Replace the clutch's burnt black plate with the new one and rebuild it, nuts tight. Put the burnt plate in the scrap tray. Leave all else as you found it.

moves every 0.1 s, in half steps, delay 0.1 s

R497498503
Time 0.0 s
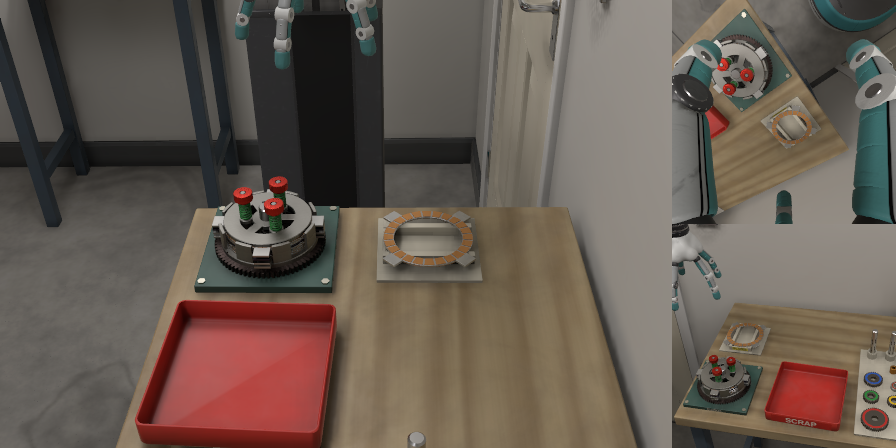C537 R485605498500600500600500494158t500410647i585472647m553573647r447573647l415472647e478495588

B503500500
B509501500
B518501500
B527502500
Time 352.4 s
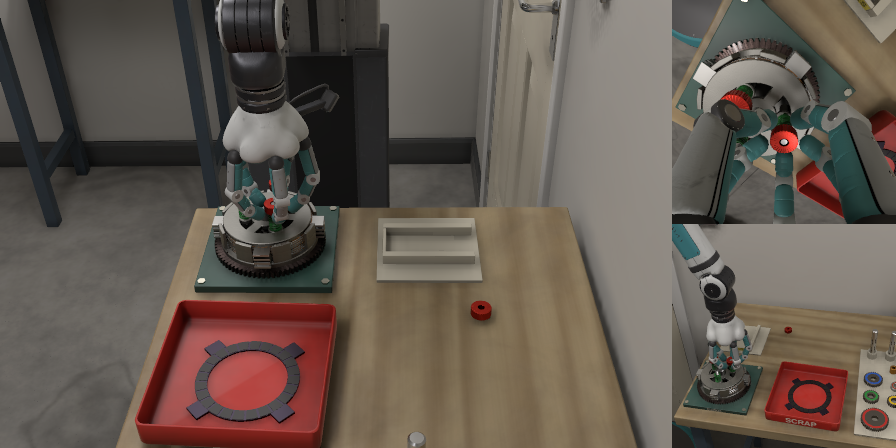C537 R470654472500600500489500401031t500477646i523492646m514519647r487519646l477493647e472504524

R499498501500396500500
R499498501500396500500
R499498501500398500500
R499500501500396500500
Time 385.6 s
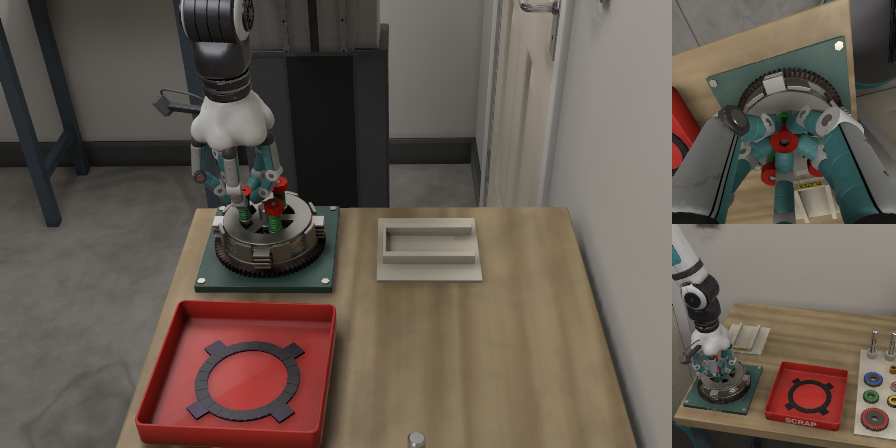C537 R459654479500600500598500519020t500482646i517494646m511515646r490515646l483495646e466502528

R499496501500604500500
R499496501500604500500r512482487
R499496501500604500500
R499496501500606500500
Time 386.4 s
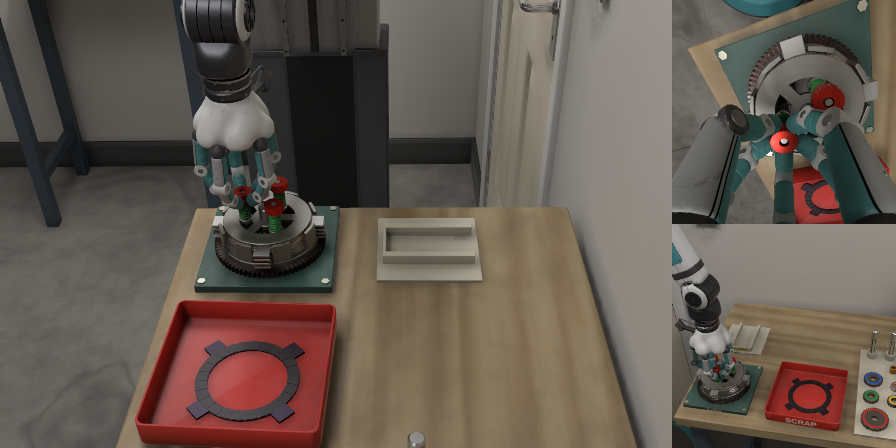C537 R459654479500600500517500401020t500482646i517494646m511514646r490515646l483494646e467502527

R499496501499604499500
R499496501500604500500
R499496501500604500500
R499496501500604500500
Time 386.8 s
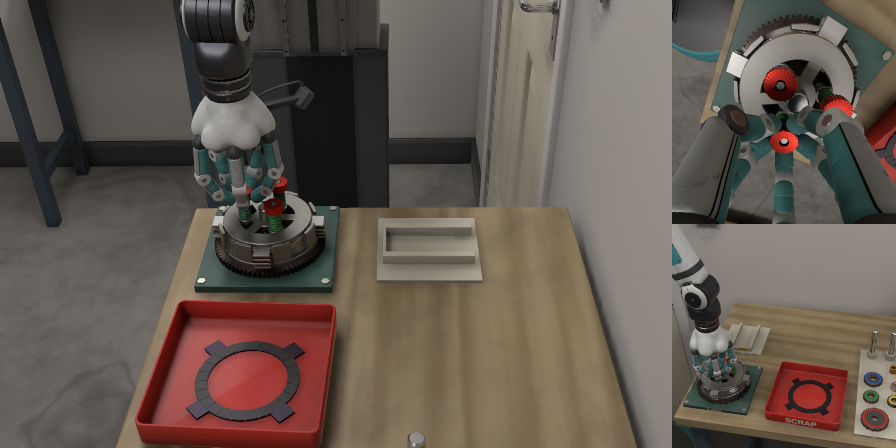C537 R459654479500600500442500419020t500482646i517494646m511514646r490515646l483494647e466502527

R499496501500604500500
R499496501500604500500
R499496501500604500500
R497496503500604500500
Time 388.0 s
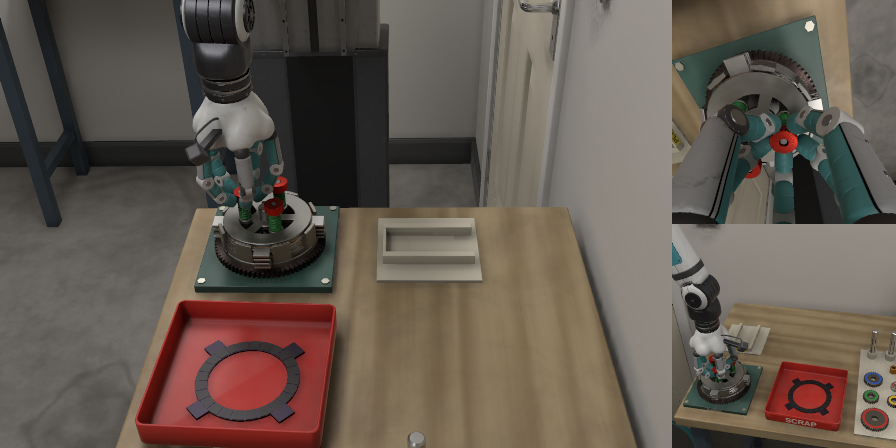C537 R459654479500600500473500596021t500481646i517494646m511515646r489515646l482494647e466502527

R499498501m500501500
R499500501500476500500t500500499i501500499m500501499r500500499l500500499
R500500503500434500500t500499499m500501499r500500499l500500499
R500498503500404500500t500497500i502499500m502501499r499501499l498499499
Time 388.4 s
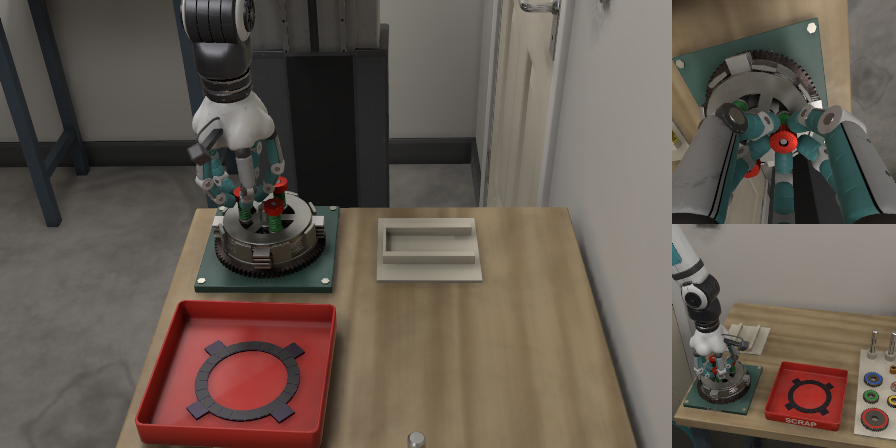C537 R459654479500600500460500592025t500480646i519494646m511517646r488516647l481494647e466502527

R497498503500396500500t500498500r499502499
R497498503500396500500m501501500
R500498503501396499500r500501500
R500498503501396499500i501500500r500501501l499500501
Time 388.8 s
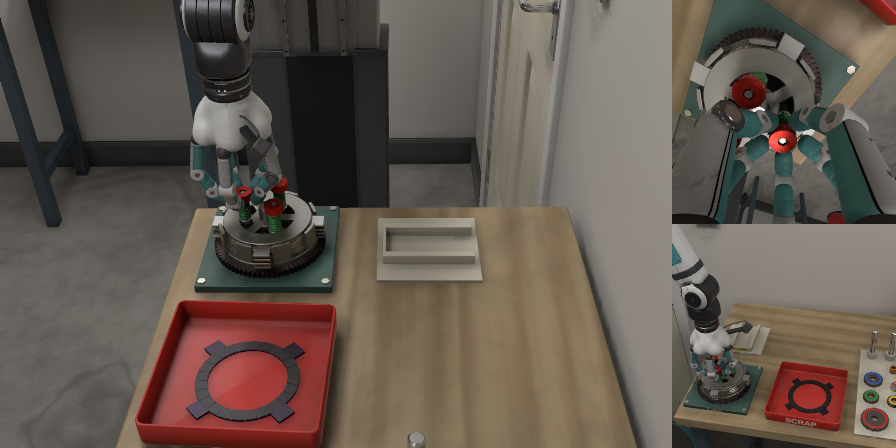C537 R459654479500600500407500537028t500478646i520493646m513517646r487518646l479493646e466502528

R499500501500396500500t500499501m501501501
R499500501499396499500i501500500l499500500
R500498503499396499500i501500500
R498498504500396500500
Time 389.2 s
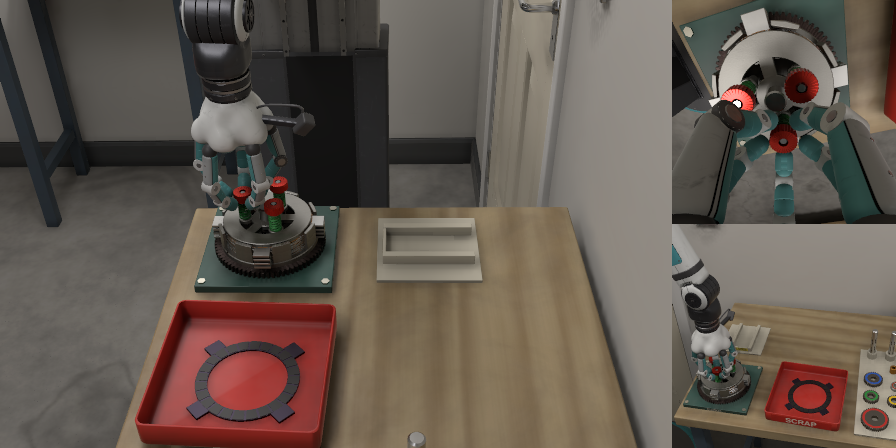C537 R459654479500600500413500451030t500477646i521493646m514518646r487519647l478493647e466502527

R499498501500396500500
R499498501500396500500
R499498501500396500500
R499498501500396500500
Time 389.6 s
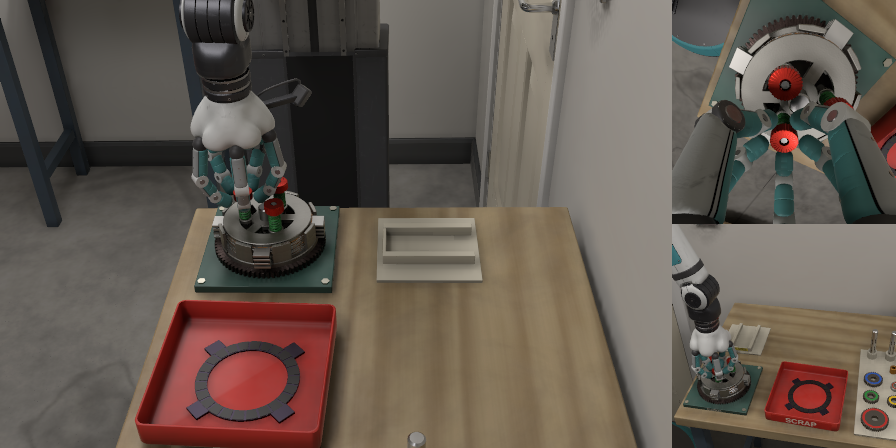C537 R459654479500600500465500406030t500477646i522493646m514518646r487519647l478493646e466502527

R500498503500396500500
R500498503500396500500
R499500501500396500500
R499500501500396500500
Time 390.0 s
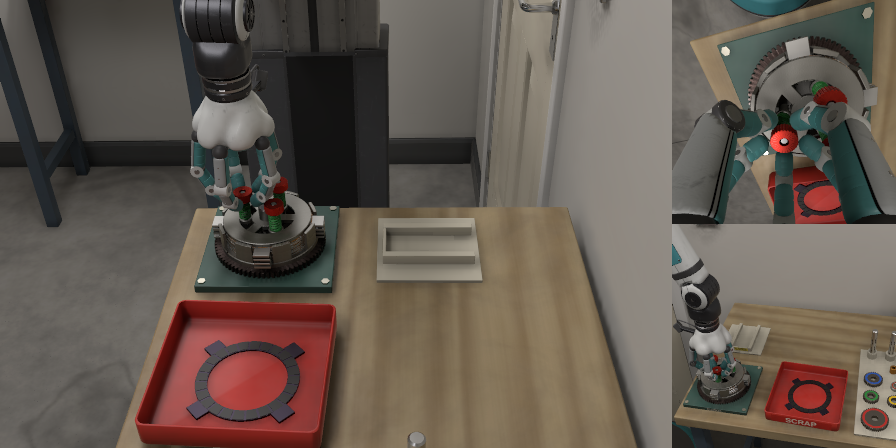C537 R459654479500600500551500414030t500477646i522493646m514518646r487519647l478493646e466502527

R499498501500396500500
R500498503499396499500
R500498503499396499500
R497498503500396500500
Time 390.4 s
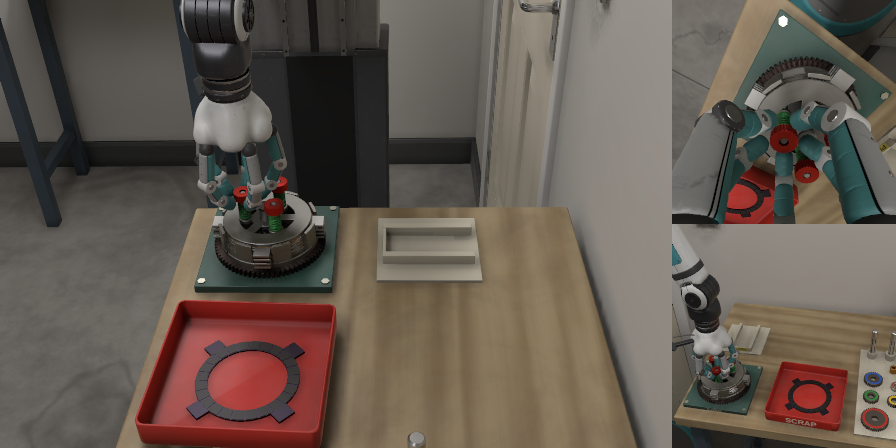C537 R459654479500600500594500467030t500477646i522493646m514518646r487519647l478493646e466502527

R497498503500396500500m501501500
R499498501500396500500
R499498501499396501500
R500500503499396501500
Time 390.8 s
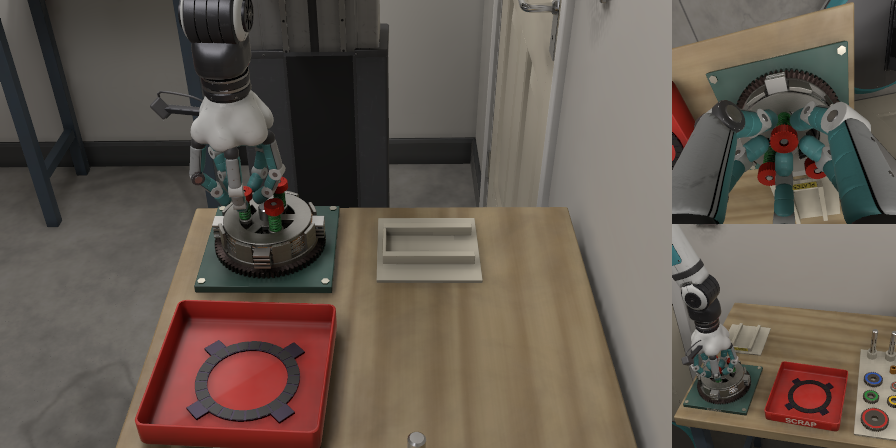C537 R459654479500600500590500544031t500477646i522493646m514519646r487519647l478493646e466502527

R500498503500410500500t500502500i499500500m499498500r501498500l502501500
R499498501500450500500t500505500i496501500m497496500r503496500l504501500
R499498501
Rt500505500i496501500m497496500r503496500l504501500
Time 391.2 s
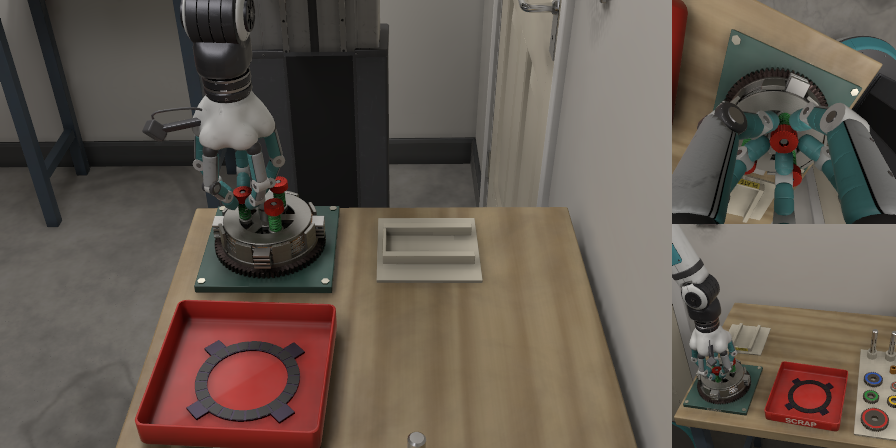C537 R459654479500600500556500583024t500480647i519494646m512516647r488517647l480494647e467502528

Rt500500499i496501500m497496500r500500499l505502500
Rt500502499i499500499m499499499r502498498l502501499
Rt500508496i491503495m494492494r507490494l510503494
Rt500514493i483506490m489485489r512483489l517506489
Rt500516491i479507487m486482486r514480486l522507486
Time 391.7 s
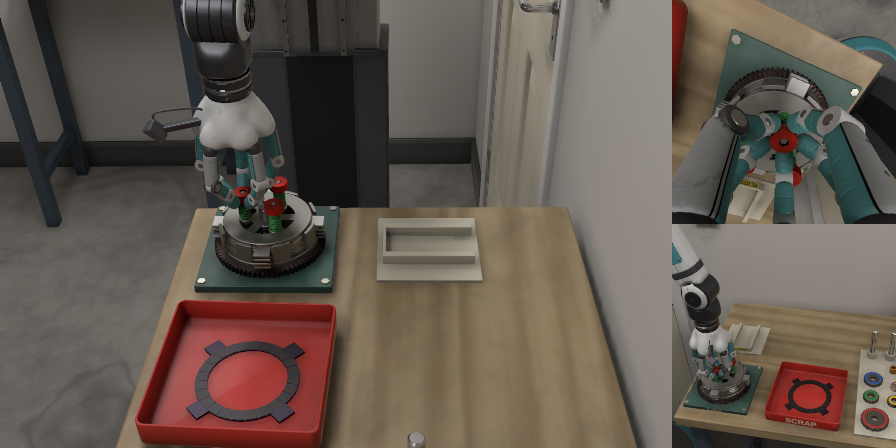C537 R459654479500600500556500583021t500482646i518494646m511515646r489515646l482494646e467502528

R499498501500514500500l521507487
R499498501500552500500m487483487
R499498501499588499500
R499498501499602499500r512481487
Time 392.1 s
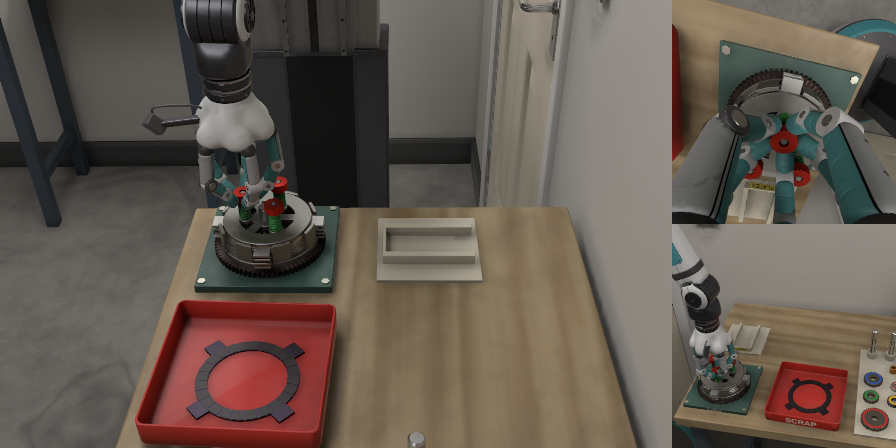C537 R459654479500600500576500565020t500482646i517494646m511514646r490515646l483494646e467502527

R499498501500604500500
R499498501500604500500
R499498501500604500500
R499498501500604500500
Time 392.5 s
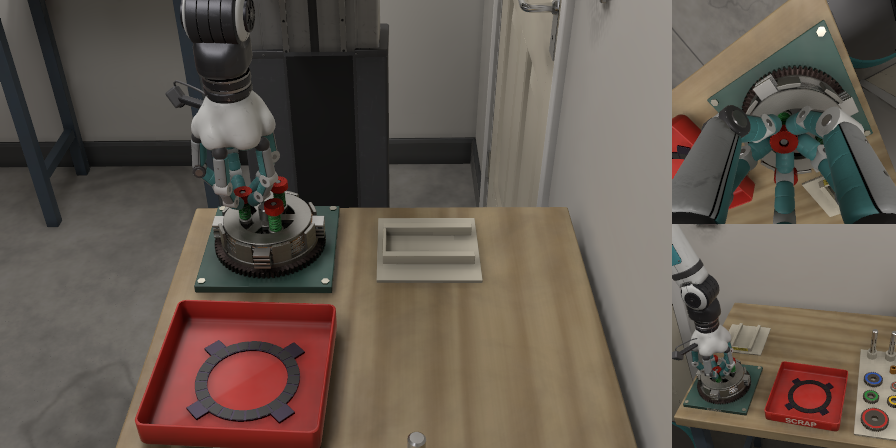C537 R459654479500600500598500482020t500482646i517494646m511514646r490515646l483494646e466502527

R499496501500604500500
R499496501500604500500
R499498501500604500500
R499496501499604499500
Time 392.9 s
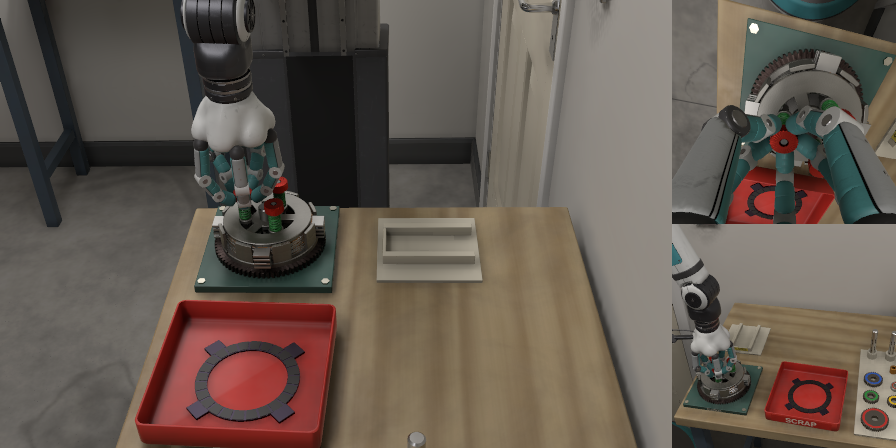C537 R459654479500600500564500423020t500482646i517494646m511514646r490515646l483494646e467502527

R499496501499604499500
R499498501500604500500i481508488m486484487r511480487l521506487
R499496501500604500500
R499496501500604500500
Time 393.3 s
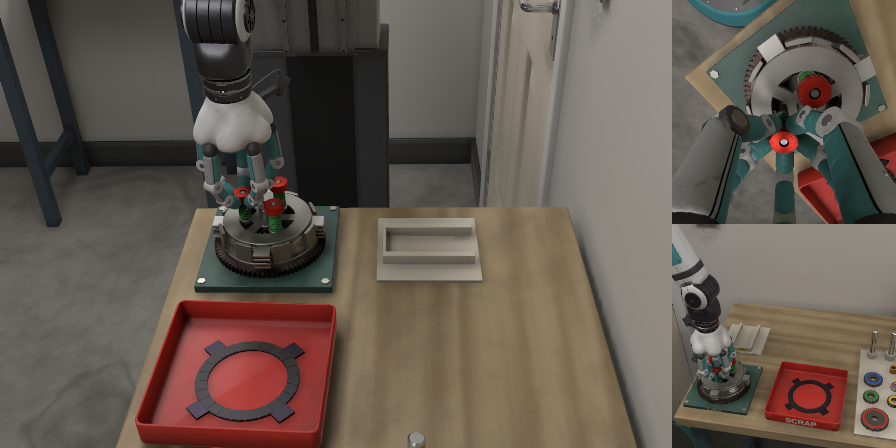C537 R459654479500600500480500402020t500482646i517494646m511514646r490515646l483494646e466502527

R497496503500604500500
R497496503500604500500
R497496503500606500500
R497496503500606500500
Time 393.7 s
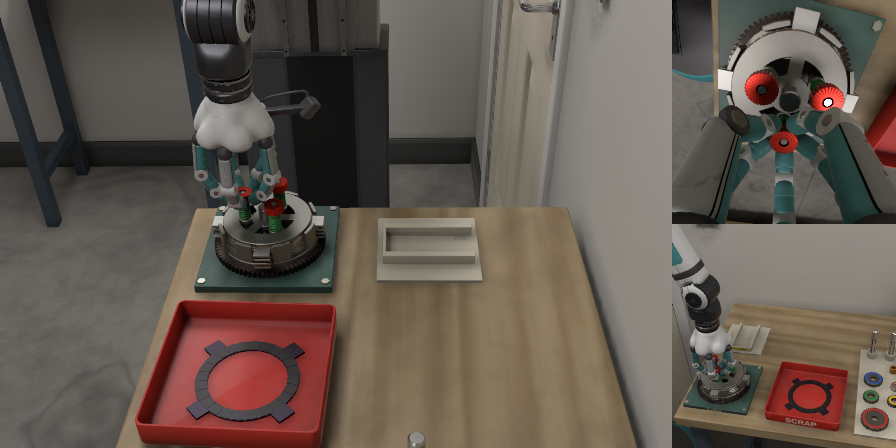C537 R459654479500600500416500446020t500482646i517494646m511514646r490515646l483494646e466502527

R497496503499604499500
R497496503499604499500
R497496503500604500500
R497496503501604501500
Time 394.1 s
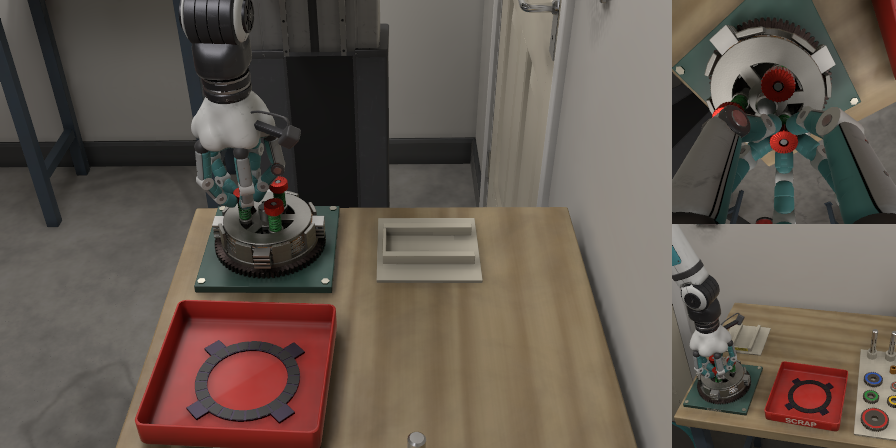C537 R459655479500600500403500523020t500482646i517494646m511514646r489515646l483494646e466502527

R499496501500604500500
R497496503500604500500
R497496503500604500500
R500496503500598500500t500512493i484506490m489487490r509484490l517507489
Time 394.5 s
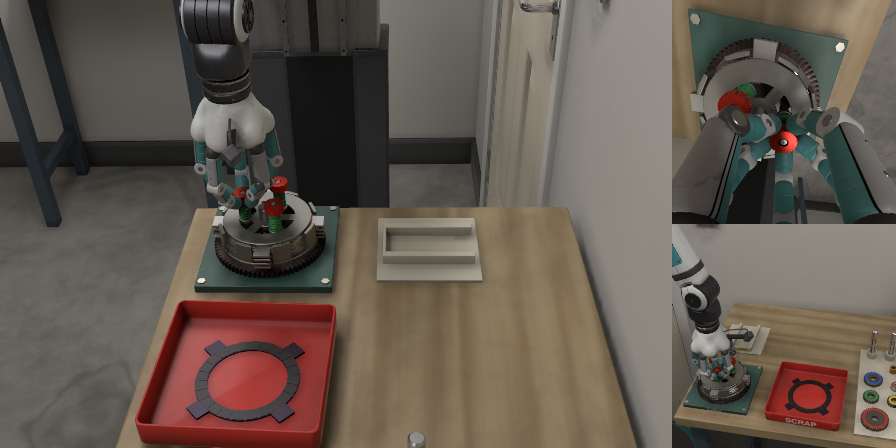C537 R459655479500600500448500585020t500482646i517495646m510514646r489515646l483494646e466502527

R500496503500564500500t500505498i494502497m496495497r504494497l507503497
Rt500499500i501500500m501500500r500501500l500499500
Rl500499500
R497498503500494500500t500499500m500501500r499500500l500499500
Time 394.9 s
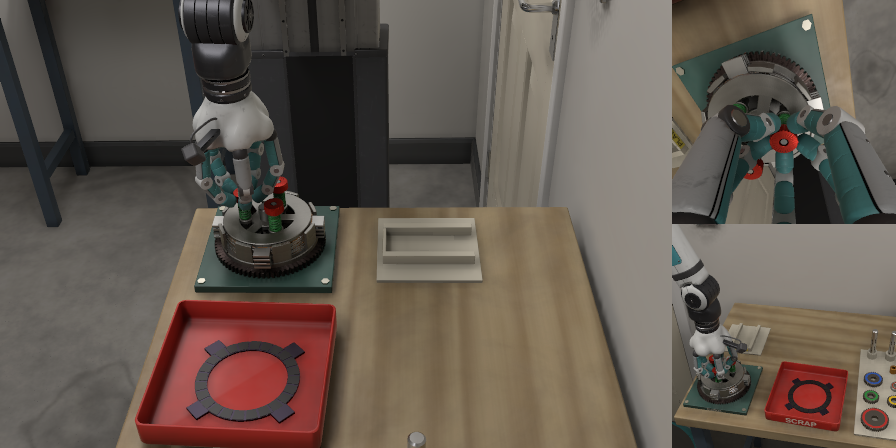C537 R459654479500600500474500597023t500481647i518494646m512515646r489516647l481493647e466502527

R497500503500460500500i500500499r499500499l499500499
R499500501500420500500t500498499i502499499m501502499r498502499l498500499
R500500503500400500500t500498499l498500499
R500498503500396500500i502499500
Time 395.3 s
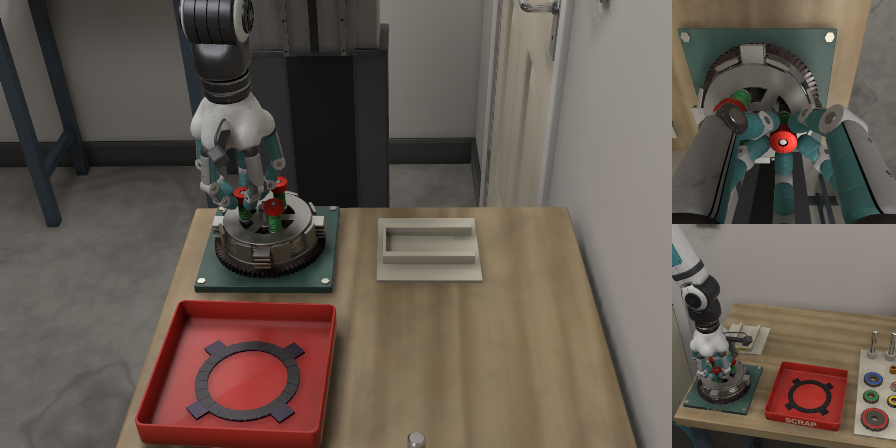C537 R459655479500600500430500572027t500479646i520493645m512517646r487517646l480493646e466502527

R500498503500396500500
R499498501499396499500
R499498501499396499500t500499501i501500501m501501501r500501501
R499498501500396500500l499500501
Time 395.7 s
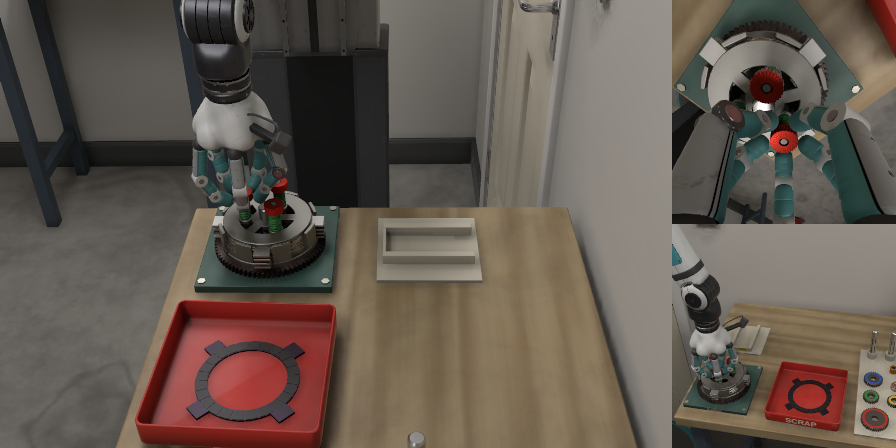C537 R459654479500600500400500500029t500478646i521493646m513518646r486518646l479492646e466502527

R499500501500396500500i501500501
R499500501500396500500
R499498501500396500500
R500498503500396500500
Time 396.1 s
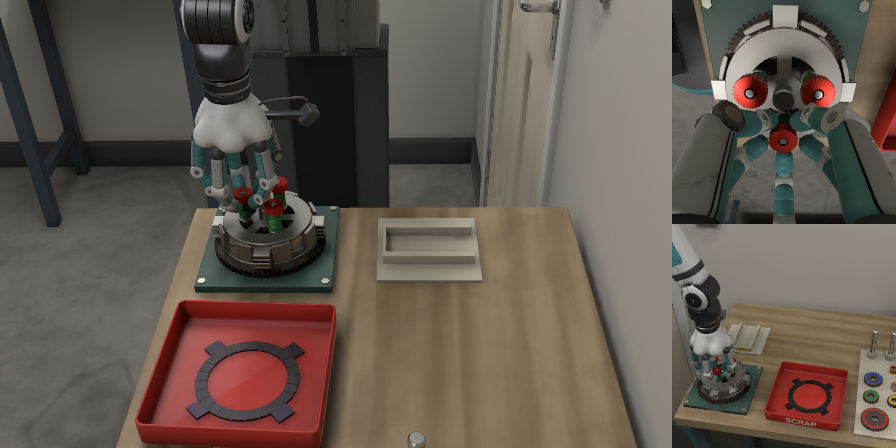C537 R459654479500600500430500429031t500477647i521494646m514518646r486519647l478492647e466502527

R500498503500396500500i502499501
R500498503500396500500i501499500m500501500
R499498501500396500500
R499498501500396500500
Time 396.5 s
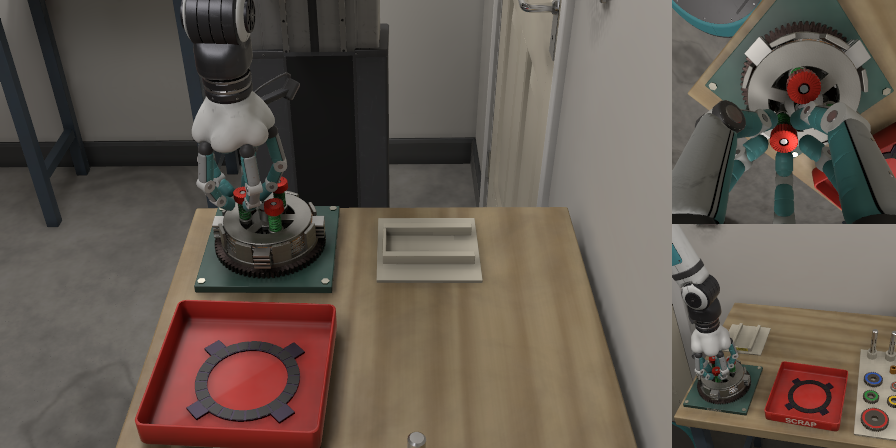C537 R459654479500600500502500400031t500477647i522493646m514519646r486519647l478492647e467502527

R498500504500396500500
R498500504500396500500
R500500503500396500500
R499498501500396500500
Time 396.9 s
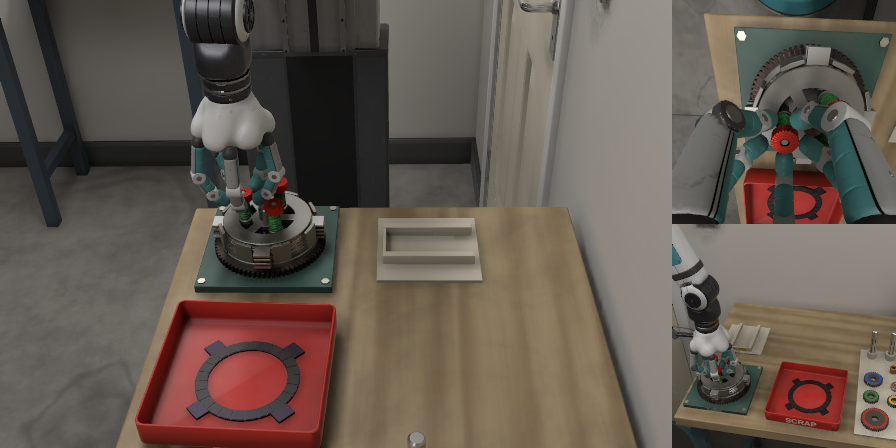C537 R459655479500600500573500431031t500477647i522493646m513519646r486519647l478492647e466502527

R499498501500396500500
R499498501500396500500
R500498503500396500500
R500500503500396500500m502500501
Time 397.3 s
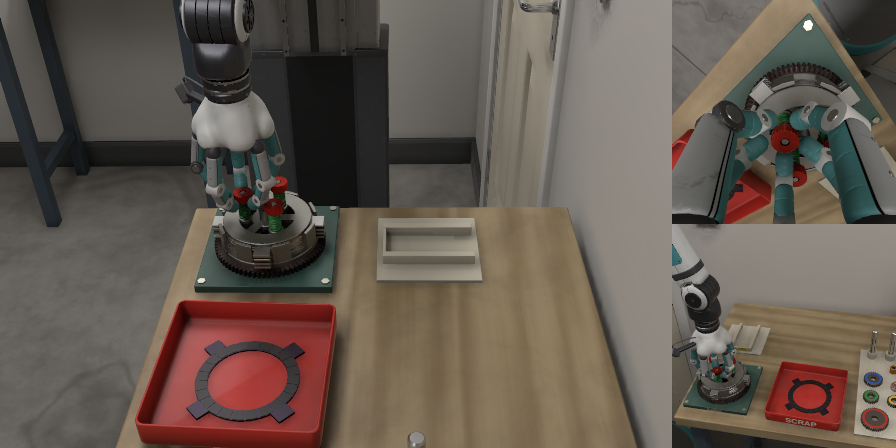C537 R459654479500600500600500494030t500477647i522493646m512519646r486519647l478492647e466502527

R500500503500396500500
R499498501500396500500
R499498501500396500500r500499500l501501500
R499498501499424499500t500504500i497501501m497497500r502497500l504502500
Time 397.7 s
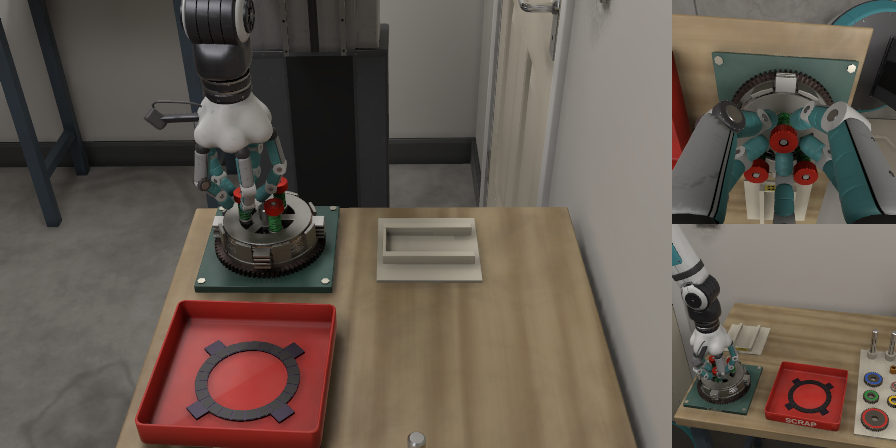C537 R459655479500600500567500574031t500477647i522493646m514519647r487519647l478492647e466502527

R499498501499466499500t500505500i496502501m497496500r503496500l505502500
Rt500505500m496496500r503496500l505502500
Rt500505500i494502500m497495500r503495500l506502500
R500498503500502500500t500500499i494502499m499499499r500500499l501500499
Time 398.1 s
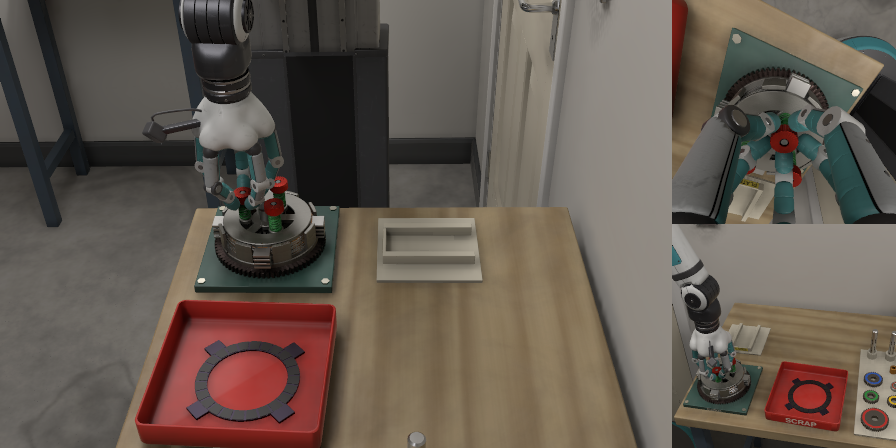C537 R459654479500600500555500583024t500481647i519494647m512516647r488516647l481494648e466502527

Rt500504498i494502497m496495497r504495497l506502497
Rt500510494i486505491m491488491r509488491l514505491
Rt500513493i483506489m489486490r511485490l518506489
hold
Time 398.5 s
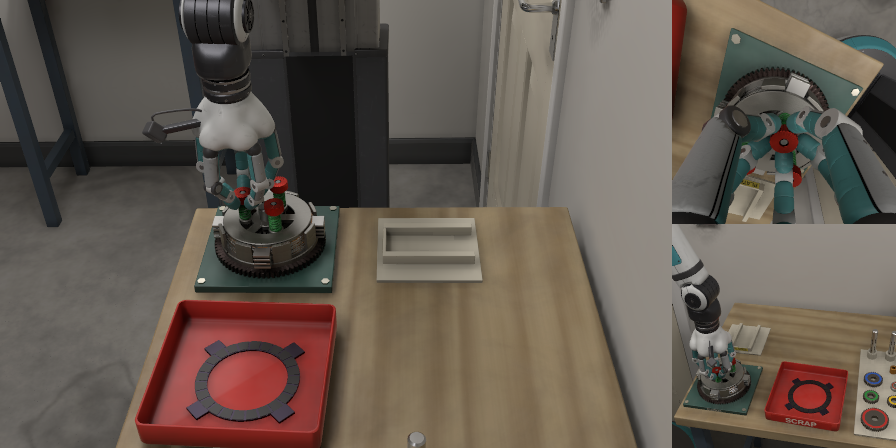C537 R459655479500600500556500583021t500482646i517494647m511515646r489515647l483494647e466502527

R499498501500528500500t500511495i486505492m491488492r509487492l515505492
R499498501500570500500t500510496i487505493m491489493r508488493l514505493
R500498503500596500500t500509496i488504493l513504493
R500498503500604500500
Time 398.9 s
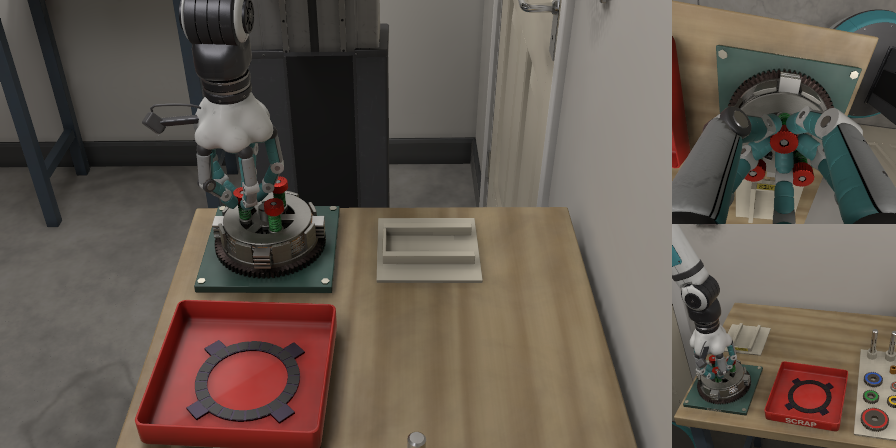C537 R459655479500600500586500551021t500482647i517494647m511515647r489515647l483494647e466502527

R499498501500604500500t500511495i486505492m490488492r509486492l516505492
R499498501500604500500t500512494i484506491m489487491r510485491l517506491
R499498501500604500500t500511494
R499498501500604500500l516505491
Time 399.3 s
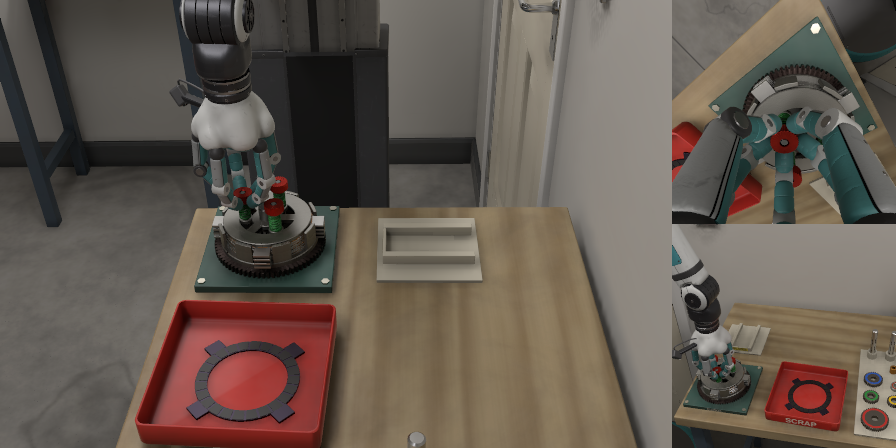C537 R459655479500600500599500484021t500483647i517494647m511515647r489515647l483495647e466502527

R499498501500604500500i485506491r509486491
R499498501500604500500
R499498501500604500500
R499498501500604500500
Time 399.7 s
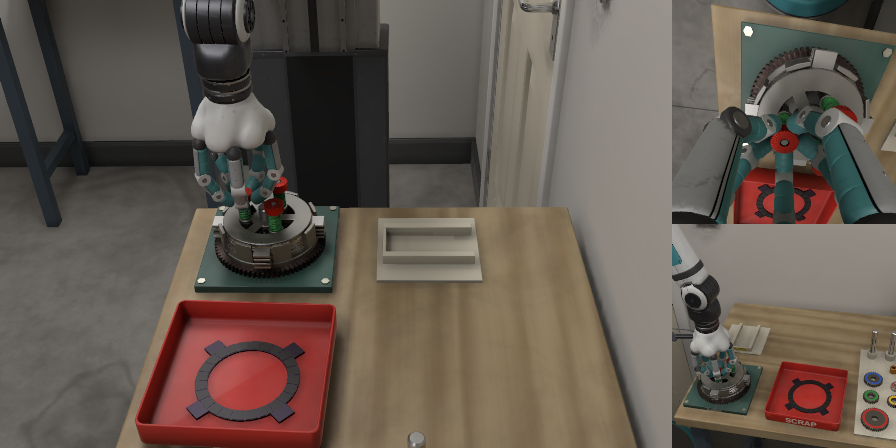C537 R459655479500600500558500418021t500483647i517494647m511515647r489515647l483495647e466502527

R499498501500606500500
R499498501499606499500
R499498501499604499500
R499496501500604500500
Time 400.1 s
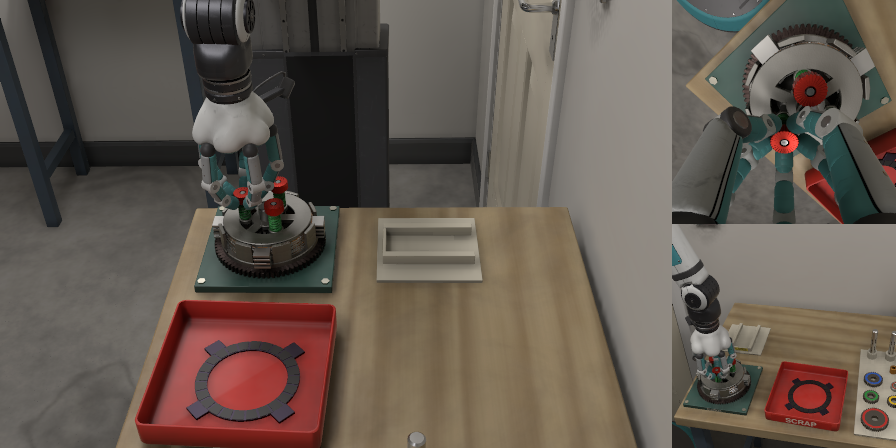C537 R459655479500600500472500404021t500482647i517494647m511515647r489515647l483494647e466502527

R499496501500604500500m489488492
R499498501500604500500
R499496501500604500500
R499496501500604500500
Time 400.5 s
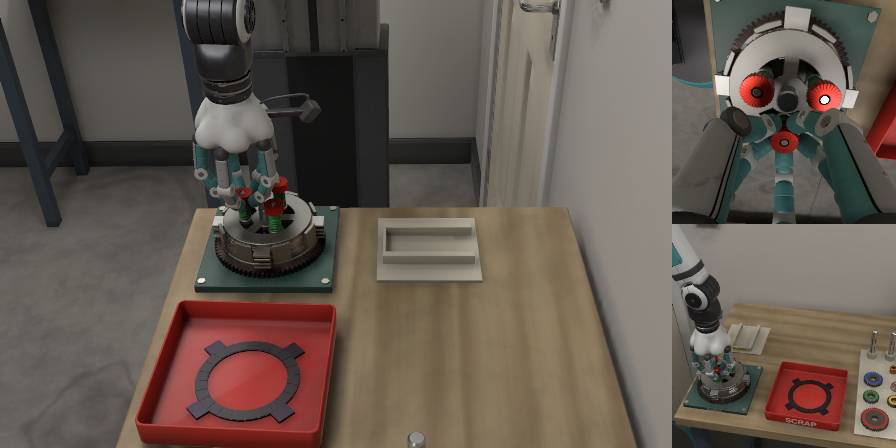C537 R459655479500600500412500453021t500482647i517494647m511515647r489515647l483495647e466503527

R497498503499604499500i486506492m489489492r508487492l515504492
R497496503499604499500t500508496i489505494m491492494r506490494l511503494
R497496503500604500500m490492494r506489494l512503494
R497498503500604500500t500510495i486507492m488490493r507487493l515503492
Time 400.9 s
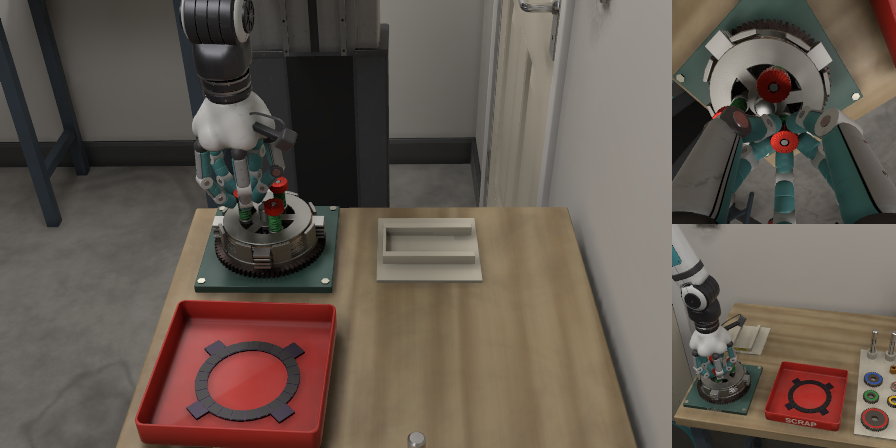C537 R459655479501600500402501520021t500482647i517494647m512514647r490515647l483495647e466502527

R499498501500604500500t500511494i485508491m487489492r508485492l516503491
R497496503500606500500m487489491r508485491
R497496503500606500500l517503491
R497498503500588500500t500507497i491506495m492494495r504491495l510502495
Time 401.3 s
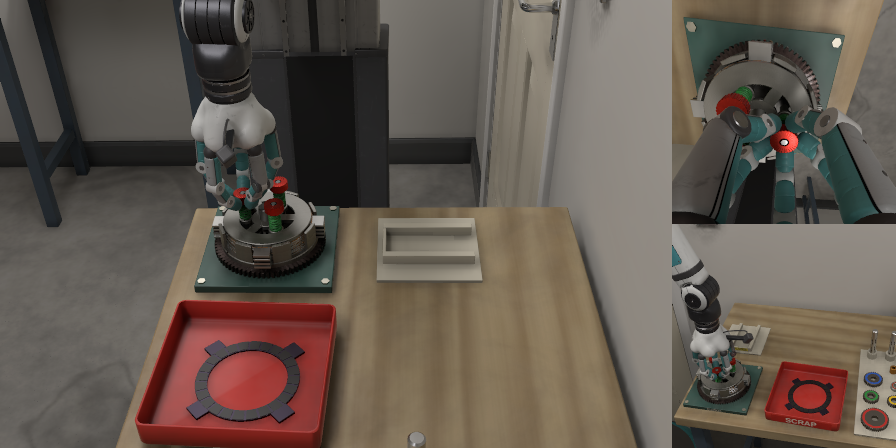C537 R459655479500600500454500589021t500482647i517493647m512514647r490516647l483496647e466502527

R497496503500548500500t500501499i499502499m498499499r500498499l502500499
Rt500499500i501501500m500501500r499500500l500499500
Ri502502500m500501500r498500500l500498500
Ri501501500m500501500
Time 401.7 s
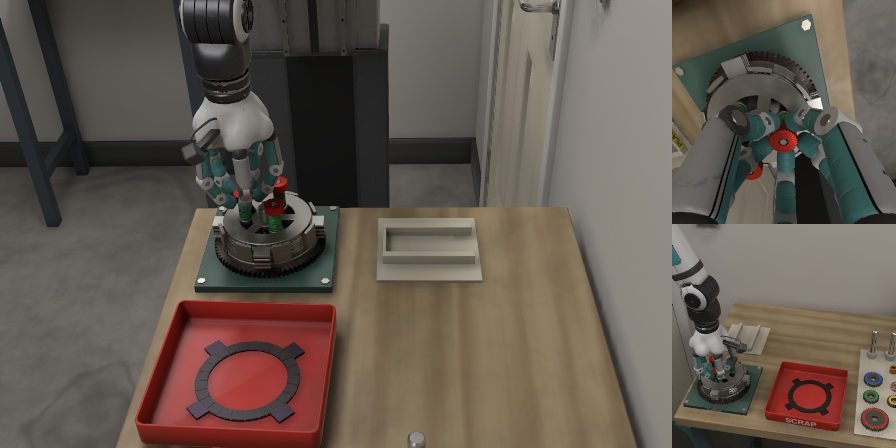C537 R459654479500600500474500597024t500480647i518493647m513515647r489517647l480496648e466502527

Rt500500499i501500500m501502500r499500500l500498499
Rt500497499i504499500m502504500r497503500l497497499
Rt500494499i505499500m502505500l495496499
Ri504499499r497503499
Rt500498500l498499500
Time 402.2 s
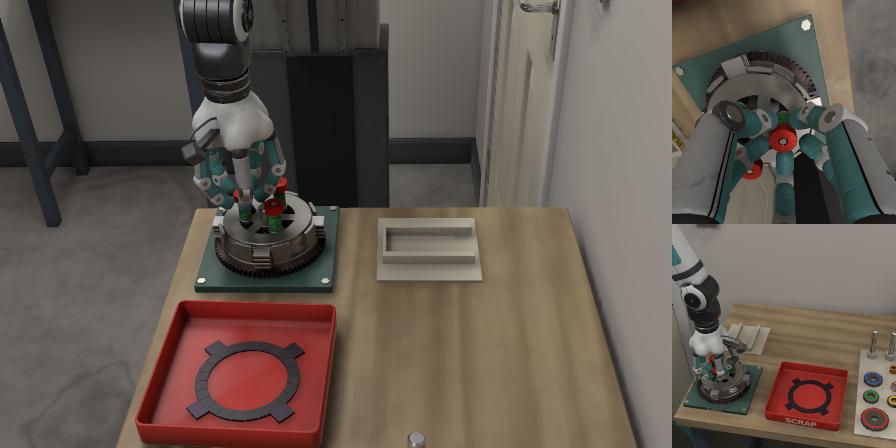C537 R459654479500600500474500597031t500476646i522492647m514519647r487519647l477493647e466502527

R500500503500484500500
R500500503500444500500i501501500r499500500l501500500
R499498501500410500500
R499498501500398500500m499500499
